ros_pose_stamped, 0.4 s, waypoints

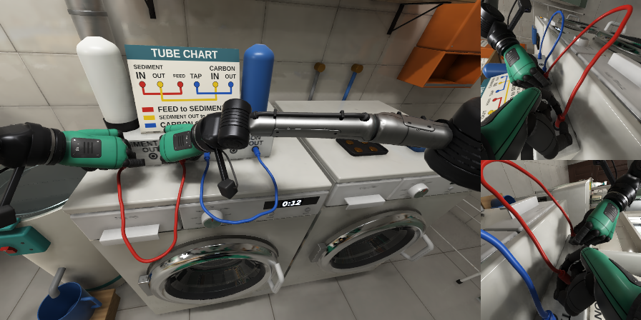R 602 33 30, 69 1 -72, -1 100 0, 0, tips 18 40 107, 21 49 108, 6 45 62, -10 43 56, -22 42 51. L 594 162 29, 68 0 -74, 0 100 0, 6, tips 20 -31 106, 19 -60 109, 7 -45 63, -10 -43 56, -22 -42 51. Base. Camera 219 -19 320, 76 -19 -62, -20 -98 6
right_pose: {position: {x: 0.6019, y: 0.0334, z: 0.0300}, orientation: {x: -0.004, y: 0.928, z: 0.002, w: 0.372}}
right_gripper: {position: 0.0000}
right_thumb: {thumb_x: 0.0176, thumb_y: 0.0398, thumb_z: 0.1066}
right_index: {index_x: 0.0206, index_y: 0.0493, index_z: 0.1076}
right_middle: {middle_x: 0.0065, middle_y: 0.0450, middle_z: 0.0624}
right_ring: {ring_x: -0.0105, ring_y: 0.0429, ring_z: 0.0558}
right_little: {little_x: -0.0218, little_y: 0.0419, little_z: 0.0511}
left_pose: {position: {x: 0.5936, y: 0.1622, z: 0.0293}, orientation: {x: 0.000, y: 0.932, z: -0.002, w: 0.363}}
left_gripper: {position: 0.0062}
left_thumb: {thumb_x: 0.0204, thumb_y: -0.0312, thumb_z: 0.1062}
left_index: {index_x: 0.0195, index_y: -0.0602, index_z: 0.1085}
left_middle: {middle_x: 0.0067, middle_y: -0.0447, middle_z: 0.0630}
left_ring: {ring_x: -0.0102, ring_y: -0.0429, ring_z: 0.0560}
left_little: {little_x: -0.0221, little_y: -0.0416, little_z: 0.0506}
base: {forward: 0.0000, left: 0.0000, turn_left: 0.000}

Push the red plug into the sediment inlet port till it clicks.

right_pose: {position: {x: 0.6021, y: 0.0334, z: 0.0301}, orientation: {x: -0.004, y: 0.928, z: 0.002, w: 0.372}}
right_thumb: {thumb_x: 0.0184, thumb_y: 0.0495, thumb_z: 0.1014}
right_index: {index_x: 0.0216, index_y: 0.0412, index_z: 0.1016}
right_middle: {middle_x: 0.0065, middle_y: 0.0448, middle_z: 0.0628}
right_ring: {ring_x: -0.0107, ring_y: 0.0432, ring_z: 0.0553}
right_little: {little_x: -0.0214, little_y: 0.0418, little_z: 0.0512}
left_pose: {position: {x: 0.5703, y: 0.1637, z: 0.0292}, orientation: {x: 0.000, y: 0.924, z: -0.002, w: 0.382}}
left_gripper: {position: 0.0127}
left_thumb: {thumb_x: 0.0184, thumb_y: -0.0282, thumb_z: 0.1062}
left_index: {index_x: 0.0185, index_y: -0.0662, index_z: 0.1075}
left_middle: {middle_x: 0.0067, middle_y: -0.0447, middle_z: 0.0690}
left_ring: {ring_x: -0.0102, ring_y: -0.0397, ring_z: 0.0613}
left_little: {little_x: -0.0211, little_y: -0.0395, little_z: 0.0556}
base: {forward: -0.0002, left: 0.0000, turn_left: 0.000}
